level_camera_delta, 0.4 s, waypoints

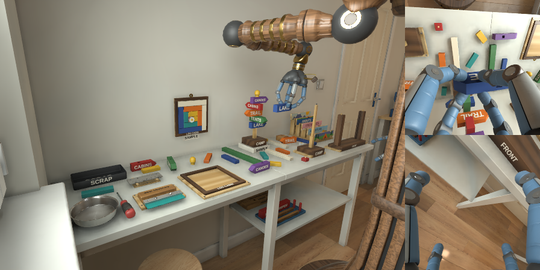R 1099 490 1341, -32 77 55, 87 1 50, 195, tips 0 -110 179, 109 0 179, 0 109 179, -109 0 179. L 455 177 1279, -21 98 -6, -18 -10 -98, 35, tips 0 28 178, 28 1 177, -2 -27 177, -29 -1 177. Base. Camera 1309, 0 26 96, 100 -1 0

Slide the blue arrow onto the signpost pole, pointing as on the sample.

R500500500500500500500 L632456567498500498485t500494497i494494497m507507497r507507497 B500500500
